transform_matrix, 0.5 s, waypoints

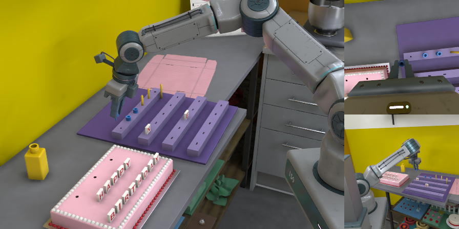R 611 -368 111, 22 -14 -97, -52 -86 0, 15. Base. Camera 599 847 804, -11 -86 -50, -99 13 0
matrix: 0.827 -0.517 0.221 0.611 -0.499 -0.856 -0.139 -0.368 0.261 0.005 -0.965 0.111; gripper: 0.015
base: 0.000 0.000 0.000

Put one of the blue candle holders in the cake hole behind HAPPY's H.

matrix: 0.890 -0.391 0.236 0.676 -0.378 -0.920 -0.101 -0.187 0.256 0.000 -0.967 0.127; gripper: 0.009
base: 0.000 0.000 0.001
